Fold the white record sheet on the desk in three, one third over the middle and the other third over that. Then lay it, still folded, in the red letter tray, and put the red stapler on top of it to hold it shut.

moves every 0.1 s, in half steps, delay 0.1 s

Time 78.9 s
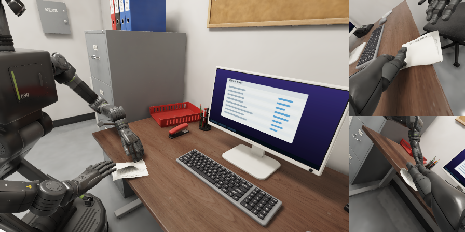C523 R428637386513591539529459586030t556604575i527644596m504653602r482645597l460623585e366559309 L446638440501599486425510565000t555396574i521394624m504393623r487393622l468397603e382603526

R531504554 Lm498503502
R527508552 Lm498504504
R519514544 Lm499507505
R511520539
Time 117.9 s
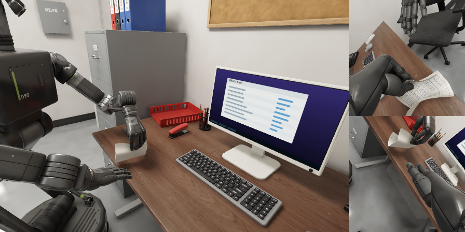C523 R446619358502600505539495592029t556604575i527643597m504653602r482645597l460623585e376533310 L457614423501600499453501589000t515464626i521450626m504450626r487452622l472451609e405594505

L520482514500494500500
L539472523500488500500e512492492
L556460536500482500500e513490484
L572448549500478500500e518486481
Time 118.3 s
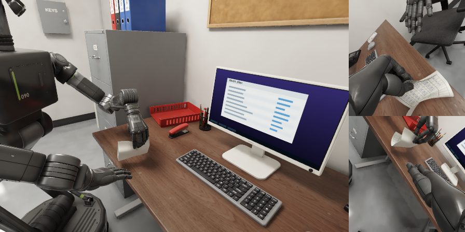C523 R447619359502600505539495592029t556604575i527643597m504653602r482645597l460623585e376534310 L462611426501600499449501586000t515464626i521450626m504450626r487452622l472451609e407593503

L584436566500472498500e523478484
L591432583500466498500e525474484
L595426604500462498500e525470486
L595426627500456500500e526468488
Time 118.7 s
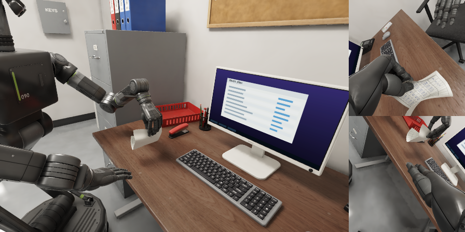C523 R447619358502600505539495592029t556604575i527643597m504653602r482645597l460623585e376533310 L480599440501600499433502574000t515464626i521450626m504450626r487452622l472451609e411588500

L589426648500450500500e526468492
L578434666500446500500e523470498
L563444684502444498500e517472505
L545460695502442498500e511480508
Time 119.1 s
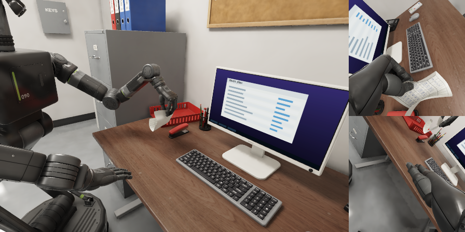C523 R447619358502600505539495592029t556604575i527643597m504653602r482645597l460623585e376534310 L495587465501600498414502551000t515464626i521450626m504450626r487452622l472451609e415583499

L525474702502440498500e506488511
L505494698502442500500e500498512
L486510693502444498500e494508511
L470526680502446498500e486518508
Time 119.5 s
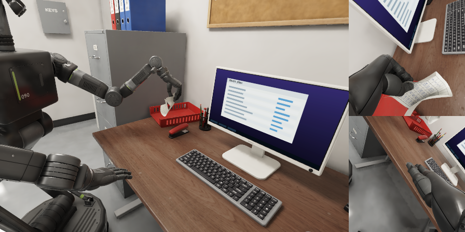C523 R446619359502600505539495592029t556604575i527643597m504653602r482645597l460623585e376534310 L501582507501600499401501510000t515464626i521450626m504450626r487452622l472451609e416581502

L457540661502450498500e483526503
R498498502 L449548639502456500500e480528498
L442552618504462501500e479530492
L444550596504468501500e480528488
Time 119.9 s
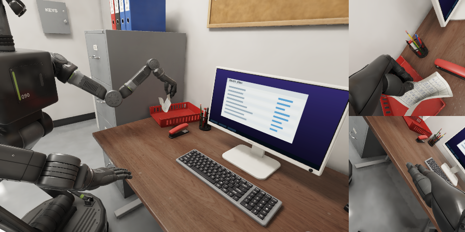C523 R446619359502600505539495592029t556604575i527643597m504653602r482645597l460623585e376534310 L494589534502600499402502481000t515464626i521450625m504450626r487453622l472451609e414584502

L448548576504472501500e482526487
L455540557502478500500e484522487
L464532540502484500500e488518488
L475520526502490500500e491512492
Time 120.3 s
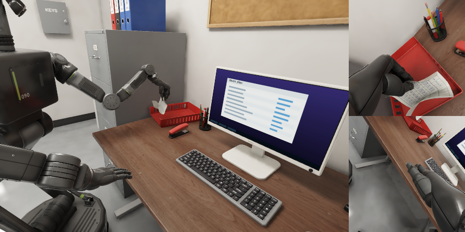C523 R446619359502600505539495592029t556604575i527643597m504653602r482645597l460623585e376534310 L484599551501600500408501461000t515464626i521450626m504450626r487453622l472451609e410590499

L488508512e495506495
hold
L498500500500500500500
L498498500
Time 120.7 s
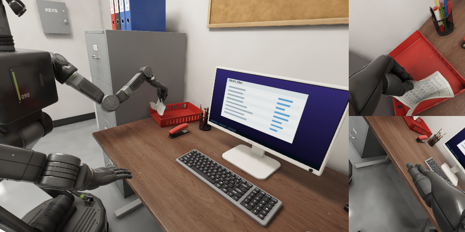C523 R446619359502600505539495592029t556604575i527643597m504653602r482645597l460623585e376534310 L481601554501600501409502458000t515464626i521450626m504450626r487453622l472451609e409591499

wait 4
L498498500
hold
hold
hold
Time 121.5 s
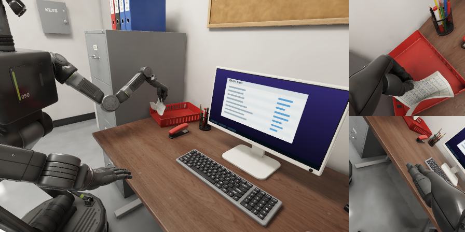C523 R446619359502600505539495592029t556604575i527643597m504653602r482645597l460623585e376534310 L481602553501600501409502458000t515464626i521450626m504450626r487453622l472451609e409591499

L498518502e486514508
L498540502e473526517
L495554503e463534524
L497552504e463532526
L497552504e463528526
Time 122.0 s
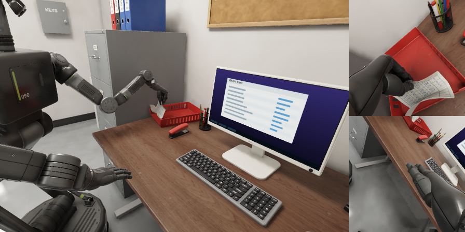C523 R446619359502600505539495592029t556604575i527643597m504653602r482645597l460623585e376533310 L481608554501600501409502458000t515464626i521450626m504450626r487453622l472451609e405595502

L499550504e467524527
L505542505e478512519
L513534506
L519524509
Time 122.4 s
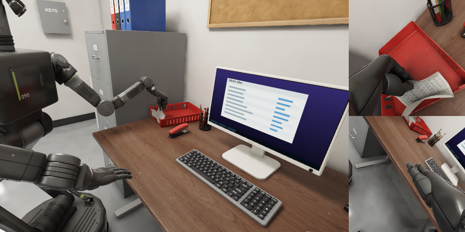C523 R446619359502600505539495592029t556604575i527643597m504653602r482645597l460623585e376534310 L481618554501600501409501459000t515464626i521450626m504450626r487453622l472451609e399600506

L521520510
L522518512
L522520512
L518522511
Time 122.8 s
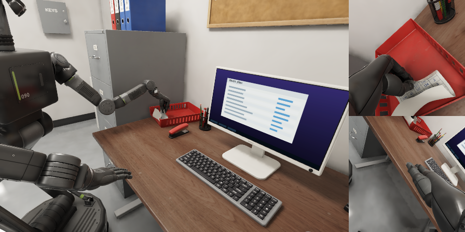C523 R446619359502600505539495592029t556604575i527643597m504653602r482645597l460623585e376533310 L486624556501600501409501459000t515464626i521450626m504450626r487453622l472451609e400597509

L517522509
L517520507
L515520507
L509522506
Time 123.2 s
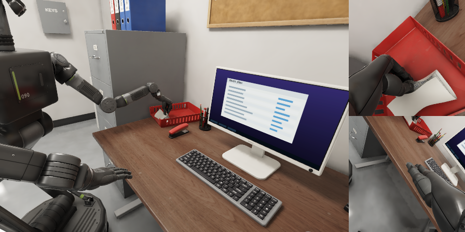C523 R446619359502600505539495592029t556604575i527643597m504653602r482645597l460623585e376533310 L490628558501600501409501459000t515464626i521450626m504450626r487453622l472451609e402596510

L505520505
L502512502
hold
hold
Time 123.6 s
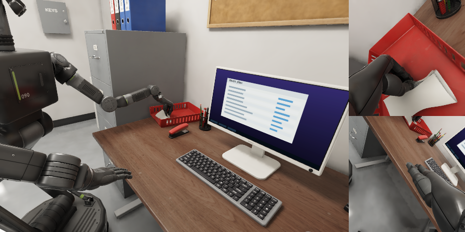C523 R446619359502600505539495592029t556604575i527643597m504653602r482645597l460623585e376533310 L492632559501600501409501459000t515464626i521450626m504451626r487453622l472451609e402595511

hold
L500500500
L504498501t500491497i499500500m500496500r499493502l498493502
L506498503t500509500i500482503m500483501r499482502l497480503
L506494503t500524499i500470500m500469500r500468500l500468501
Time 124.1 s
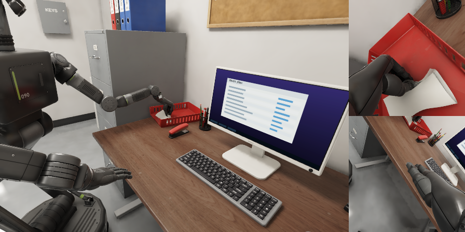C523 R446619359502600505539495592029t556604575i527643597m504653602r482645597l460623585e376533310 L492632559501600501409501459002t515463625i521447626m504445626r486445623l470443611e403594511

L506478503t500527499i500471499r500476499l501474499
L506460503t500518499i500482497m500483499r501487499
L506450503r501492499l502493498
L506446501500502500500m500497499
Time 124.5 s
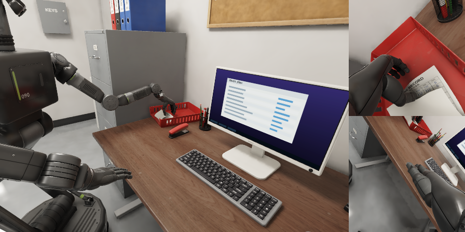C523 R446619359502600505539495592029t556604575i527643597m504653602r482645597l460623585e376533310 L494626560501600501409502459057t515489624i521418626m504417626r487420622l471416610e405592512

L509436495500508500500
L511428484500516500500
L513432460500530498500
L515450438502542498500
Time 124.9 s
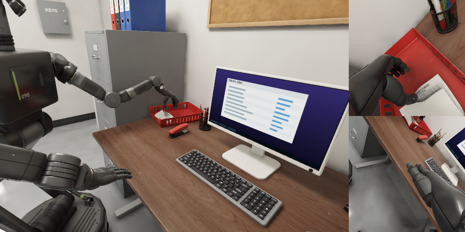C523 R446619359502600505539495592029t556604575i527643597m504653602r482645597l460623585e376533310 L496615558502600501406502465058t515490624i521417626m504416625r488416622l472414609e407589513

L518470420502550498500
L517488416502552500500
L517496414502554500500
L517496414502554498500
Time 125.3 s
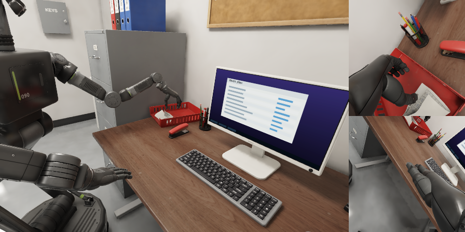C523 R446619359502600505539495592029t556604575i527643597m504653602r482645597l460623585e376533310 L500610540502600502400502503058t515490624i521417626m504416625r488416622l472414609e409587510

L517496414502554498500
L518496412502554498500
L517496414502552498500e522480480
L517496416502552498500e524474478
